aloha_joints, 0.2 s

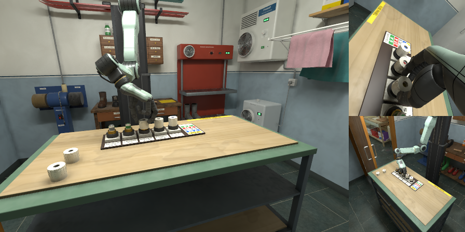R joints 19 11 89 37 -98 -84, 535 -29 93, 0 0 -100, 33 94 0, 37, tips 19 27 149, 31 84 150, 8 83 150, -13 48 80. Torso joints 835. Base. Camera 1236 -121 300, -91 31 -27, 32 95 -2
[0.336, 0.195, 1.556, 0.653, -1.714, -1.460, 0.32, 0.019, 0.027, 0.149, 0.031, 0.084, 0.150, 0.008, 0.083, 0.150, -0.013, 0.048, 0.080, 0.835, 0.000, 0.000, 0.000]

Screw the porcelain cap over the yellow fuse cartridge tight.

[0.338, 0.183, 1.573, 0.651, -1.695, -1.428, 0.30, 0.020, 0.029, 0.149, 0.030, 0.082, 0.150, 0.008, 0.080, 0.149, -0.014, 0.049, 0.079, 0.835, 0.000, 0.000, 0.000]
